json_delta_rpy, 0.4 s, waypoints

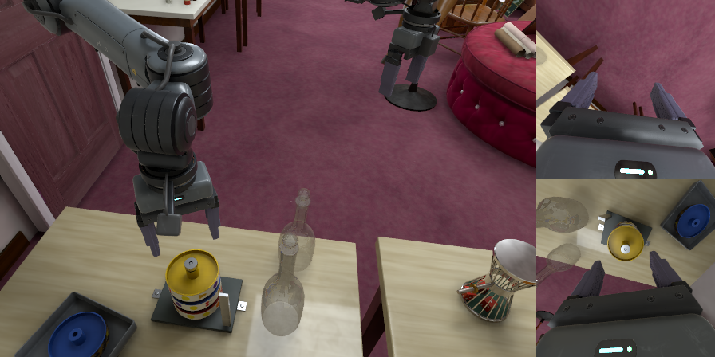R 489 -212 204, 0 0 -100, -30 -95 0, 80. L 461 362 274, 0 0 -100, 0 100 0, 94. Base. Camera 811 -326 627, -55 48 -68, 64 77 3

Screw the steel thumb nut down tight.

{"right": {"position": {"x": 0.1, "y": -0.2, "z": 3.7}, "rotation": {"roll": 0.0, "pitch": 0.1, "yaw": 0.9}}, "left": {"position": {"x": 0.0, "y": 0.2, "z": -0.2}}, "base": {"forward": 0.0, "left": 0.1, "turn_left": 0.0}}
